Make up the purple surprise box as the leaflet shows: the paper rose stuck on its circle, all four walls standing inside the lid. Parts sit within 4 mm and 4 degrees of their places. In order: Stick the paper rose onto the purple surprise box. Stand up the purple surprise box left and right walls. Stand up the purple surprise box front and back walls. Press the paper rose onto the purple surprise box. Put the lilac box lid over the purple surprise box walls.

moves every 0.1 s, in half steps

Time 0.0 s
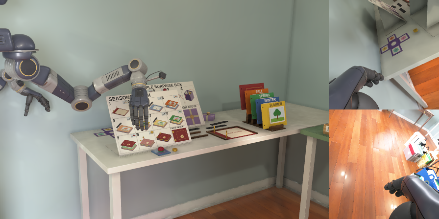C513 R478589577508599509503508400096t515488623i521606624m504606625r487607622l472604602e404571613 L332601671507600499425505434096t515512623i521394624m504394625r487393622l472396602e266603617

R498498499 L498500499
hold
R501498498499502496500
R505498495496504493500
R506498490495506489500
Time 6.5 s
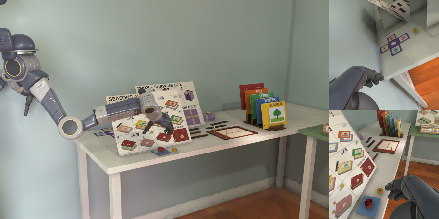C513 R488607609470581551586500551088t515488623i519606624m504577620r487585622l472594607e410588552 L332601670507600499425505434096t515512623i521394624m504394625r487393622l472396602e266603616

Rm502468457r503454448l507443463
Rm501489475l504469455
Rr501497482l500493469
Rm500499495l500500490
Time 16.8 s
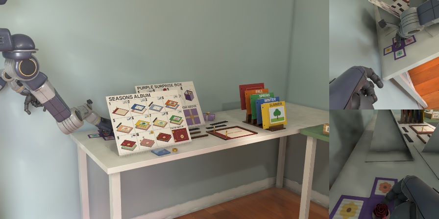C513 R414639705490581558598500518013t515528624i515566625m506545563r490543556l478542551e396592593 L332601670507600499425505434042t515492618i515414619m506456574r490460566l479461560e266603617

R466500457500536500500
R466500457500538500500
R468500457500538500500
R468500457500536500500
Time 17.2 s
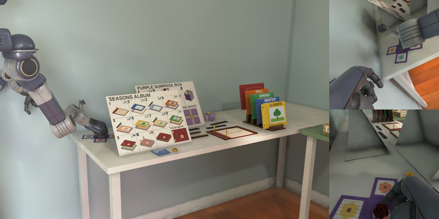C513 R408639696506581559599500490013t515528624i515566625m506545563r490543556l478542551e389596591 L331601671507600499425505434042t515492618i515414619m506456574r490460566l479461560e266603617

R469500458500534500500
R475500465500530500500
R484502479500518500500
R494504493t500515496i503484495
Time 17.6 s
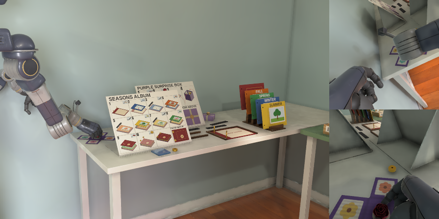C513 R403639690517580557596500473013t515528624i515566625m506545563r490543556l478542551e385598592 L331600671507600499425505434042t515492618i515414619m506456574r490460566l479461560e266603617

R500504498
hold
R500504498
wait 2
R500502498
R500500498t500511497i502488497
Rt500504499i501496499
R500500498t500499500i500501500
Rt500498500i500502500
Rt500497500i500503500
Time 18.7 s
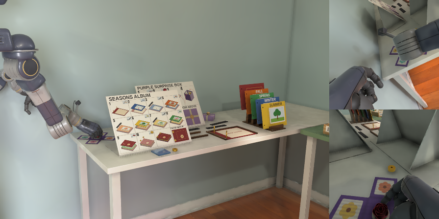C513 R403639690516581557596500473016t516525624i516568625m506545563r490543556l478542551e385598592 L331601671507600499425505434042t515492618i515414619m506456574r490460566l479461560e266603617

Rt500496500i500504500
Rt499492500i499507500m500499505r500498504l500498504
Rt499492500m500498507l500499503
Rt499492500m500498507r500498507l501498506
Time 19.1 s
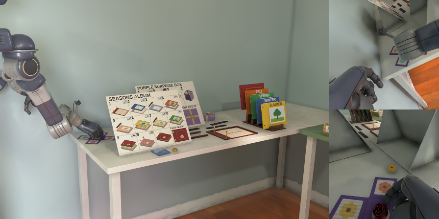C513 R403639690516581557596500473026t515518624i515575625m506544568r490541560l478541554e385598592 L332600671507600499425505434042t515492618i515414619m506456574r490460566l479461560e266603617

Rm500500506r500500504l500499503
R500494498i500501500m500500504r500500504l500500503
R498478492m500500503l500500502
R497458486t500502500r500500502e509500494
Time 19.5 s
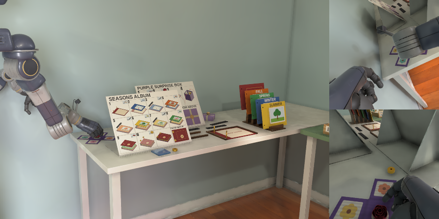C513 R403636689516581557596500473030t515514624i515576625m506543573r490541564l478540558e385598592 L332601671507600499425505434042t515492618i515414619m506456574r490460566l479461560e266603617

R496448483t500503500r500500502l501500501
R496450483l501500501
R497470488r500499501
hold
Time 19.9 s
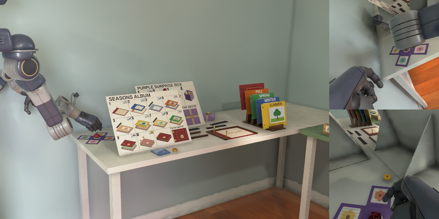C513 R402628687516581557596500473028t515517624i515576625m506543574r490540566l479539559e386598590 L331600670507600499425505434042t515492618i515414619m506456574r490460566l479461560e266603617

hold
R500498498500500500500
R500498498
hold
Rt500498501i499504501
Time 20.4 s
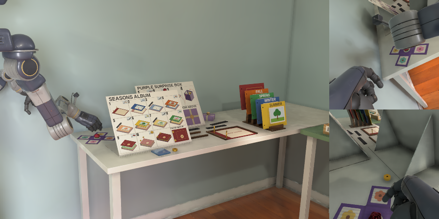C513 R402628687516581557596500473028t515517624i515576625m506543574r490540566l479539559e386598590 L332600671507600499425505434042t515492618i515414619m506456574r490460566l479461560e266603617

Rt500489502i499514502
Rt500479500i500520500
Rt501476498i501522497
Rt501482497i501515497
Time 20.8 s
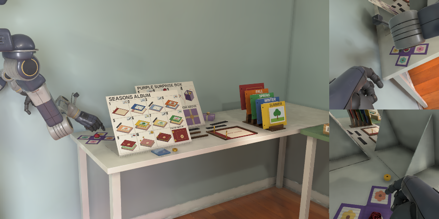C513 R402628687516581557596500473063t515494624i515601625m506543574r490540566l479539559e386598590 L332601671507600499425505434042t515492618i515414619m506456574r490460566l479461560e266603617

hold
hold
Rt500499500
hold
R504494499497496503500t500514502i500493502 L500498494
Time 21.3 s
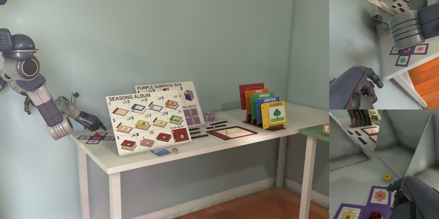C513 R402628687516581557596500473072t515487623i515605624m506543574r490540566l479539559e386598590 L332601671507600499425505434042t515492618i515414619m506456574r490460566l479461560e266603617

R512486499489488507500t500515501i500489501 L500496492500502500500
R515484500487486507500t500512500i500488501
R508492500t500507496i500489495
Rt500505495i500495498
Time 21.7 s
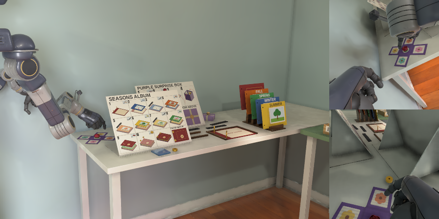C513 R405625687509585552598502480050t516503624i515592625m506543574r490540566l479539559e388597590 L332600670507600499424505435042t515492618i515414619m506456574r490460566l479461560e266603617

Rt500504497i500497498
Rt500503502i500497501m500500499r500500498l500500499
R506498499496496501500t499500498i500498496m500500501r500501500l500500501 L516502504502504500500
R518498499489488507500t500503497i500498500m500501500r500500499l500499500 L549508514504512501500
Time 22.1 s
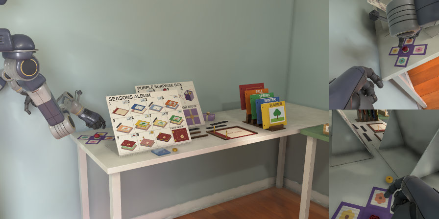C513 R405625687508586551598502481041t516508622i515585622m506543574r490540565l479539559e389597590 L333600670507600499424505436042t515492618i515414619m506456574r490460566l479461560e267604618

R529500501486484510500t500499497i500501498m500500501r500500501l500500501 L575518526504518501500
R532502502484482510500i500501498 L587530533504520501500
R530502503482480511500t499498500 L588538537506522500500
R529502501482480511500t498499500 L586544538506524500500
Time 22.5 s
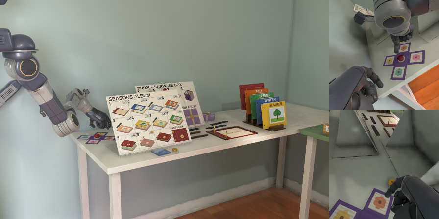C513 R411626687494591540599509494042t515508619i515586619m506543575r490540566l479539560e393595591 L351607678505600502415506448042t515492618i515414619m506456574r490460566l479461560e278606629

R527504501484480510500t500500499 L584550538506524500500
R527508501484480508500 L580556539506524500500
R527510501482480509500t501500500 L576560540506524499500
R527512501482482511500 L573562541506522499500
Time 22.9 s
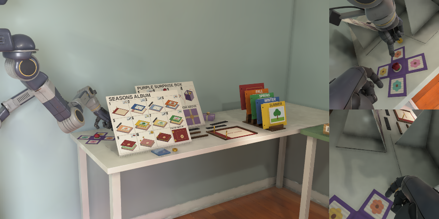C513 R416628687484595528599515506042t515508618i515586619m506543575r490540566l479539560e398591594 L367617686505600505407506463042t515492618i515414619m506456574r490460566l479461560e287606638

R525516500484484510500 L568566540506522500500
R522524498487486507500e519480512 L561570536506520500500
R518528499493490504500 L548566527506516499500
R510530499 L529556517
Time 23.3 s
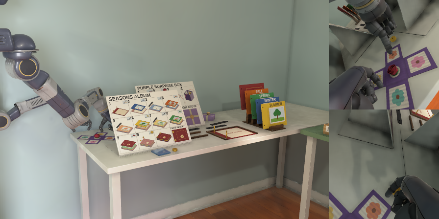C513 R422634687474596514596523516042t515507618i515586619m506543575r490540566l479539560e401587597 L383634695505600508402506480042t515492618i515414619m506456574r490460566l479461560e294604645

R501524498 L512540507
R500512498500500500500 L502518501
L500504498
hold
